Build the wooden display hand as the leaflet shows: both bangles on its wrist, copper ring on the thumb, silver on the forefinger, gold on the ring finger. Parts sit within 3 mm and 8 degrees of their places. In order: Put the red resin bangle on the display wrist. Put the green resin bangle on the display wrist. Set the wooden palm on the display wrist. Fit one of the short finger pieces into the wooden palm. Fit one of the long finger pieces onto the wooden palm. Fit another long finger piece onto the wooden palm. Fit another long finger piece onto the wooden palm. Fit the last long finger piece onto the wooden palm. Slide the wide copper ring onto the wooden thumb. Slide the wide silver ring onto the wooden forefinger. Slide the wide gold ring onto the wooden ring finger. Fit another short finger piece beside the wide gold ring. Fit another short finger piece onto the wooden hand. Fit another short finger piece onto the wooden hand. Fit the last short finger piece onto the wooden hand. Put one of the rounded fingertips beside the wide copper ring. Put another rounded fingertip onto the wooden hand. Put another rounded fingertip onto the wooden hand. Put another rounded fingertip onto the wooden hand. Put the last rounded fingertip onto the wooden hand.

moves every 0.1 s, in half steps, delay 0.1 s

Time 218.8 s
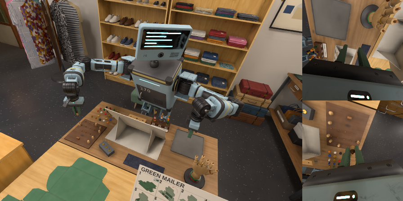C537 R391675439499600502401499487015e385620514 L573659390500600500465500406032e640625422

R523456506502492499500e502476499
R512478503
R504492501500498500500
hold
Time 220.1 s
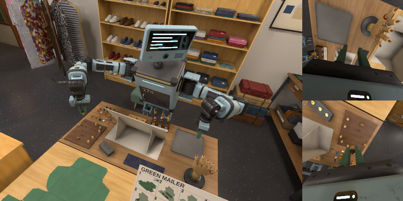C537 R407667428499600503403500475015e392615502 L588659390500600500471500404032e652625426

B502529539
B502532542
B502534545
B502536547
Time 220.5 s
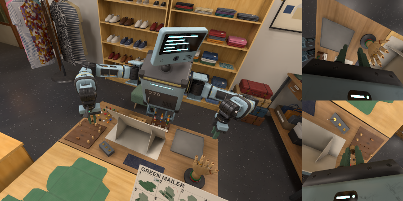C537 R429667408499600503407500464015e406615480 L614659391500600500483500402032e673625435

B502537549
B501538551
B501538551
B502538551
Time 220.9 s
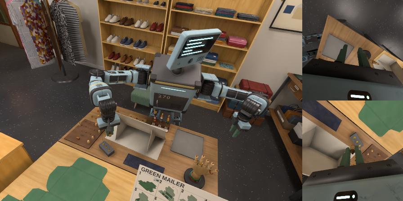C537 R461667387498600502413500451015e428615454 L646659398500600500498500400032e698625450

B502537550
B502537549
B502535547
B502533545
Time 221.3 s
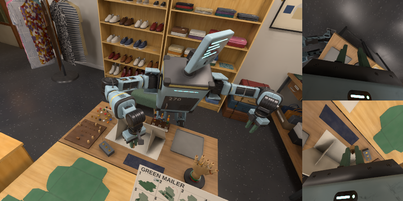C537 R497667370498600502422499438015e454615432 L678659409500600500513500401032e722625470

B502531542
B502529538
B502526535
B502523530
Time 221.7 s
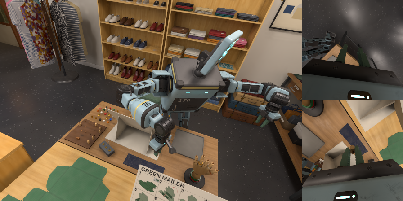C537 R528667361497600502430499428015e478615417 L703659423500600500525500403032e738625488

B501519525
B501515521
B501511516
B501508510
